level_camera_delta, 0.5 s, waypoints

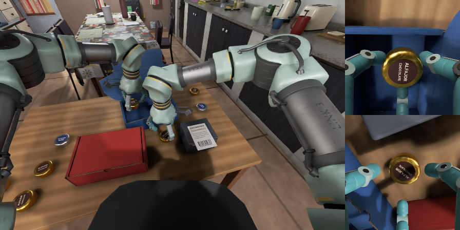R -29 452 367, 3 99 10, -57 10 -82, 69, tips 0 -42 146, 37 21 147, -37 21 147. L -183 415 489, -20 98 7, -80 -20 57, 52, tips 0 34 146, 29 -17 147, -30 -17 146. Base. Head 0 45. Camera 518, 0 71 70, 100 0 0

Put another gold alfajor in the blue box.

R503546501500500500486t500504500i496498499m504498499 L489576504500500500485t500495499i495502499m504503499 B500500499
